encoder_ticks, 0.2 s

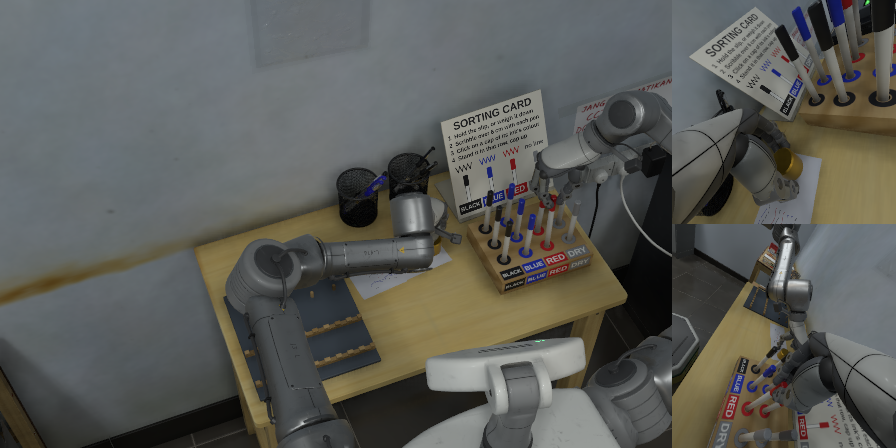R joints 54 87 -42 89 -56 77 124, 554 -378 183, 0 0 -100, 34 94 0, 2, tips 17 40 135, 25 59 135, 7 58 135, -11 46 60. L joints 98 22 -98 91 61 -44 68, 657 -178 22, -1 0 -100, -77 64 1, 47, tips 13 -19 134, 25 -82 135, 7 -83 135, -11 -43 71. Torso joints 522. Base. Camera -451 394 1602, 60 -20 -77, -35 -94 -3
2664,3036,1568,3057,1415,2924,3463,2,17,40,135,25,59,135,7,58,135,-11,46,60,3159,2293,931,3085,2742,1547,2824,47,13,-19,134,25,-82,135,7,-83,135,-11,-43,71,522,0,0,2048

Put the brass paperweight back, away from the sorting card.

2660,3035,1567,3057,1414,2921,3460,0,14,50,131,25,56,134,6,52,131,-11,46,61,3159,2293,931,3085,2742,1546,2824,48,13,-19,134,25,-82,135,7,-83,135,-11,-43,71,522,0,0,2048
